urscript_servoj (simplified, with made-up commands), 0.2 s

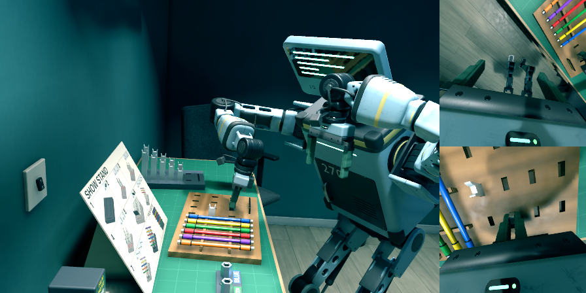R joints 129 43 -106 127 -103 84 -60, 437 -189 43, 18 -12 -98, -58 -82 0, 9. L joints 153 42 -88 114 122 -101 76, 398 169 289, 0 0 -100, 0 -100 0, 110. Torso joints 352. Base. Camera 1175 856 601, -52 -81 -27, -85 52 6
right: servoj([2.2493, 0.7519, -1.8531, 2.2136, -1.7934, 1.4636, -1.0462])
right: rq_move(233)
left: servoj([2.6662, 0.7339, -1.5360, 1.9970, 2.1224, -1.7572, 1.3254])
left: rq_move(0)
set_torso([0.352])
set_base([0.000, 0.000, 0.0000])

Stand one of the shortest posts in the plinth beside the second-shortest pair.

right: servoj([2.2747, 0.7571, -1.8299, 2.2188, -1.7550, 1.4847, -1.0554])
right: rq_move(254)
set_base([0.000, 0.000, 0.0001])
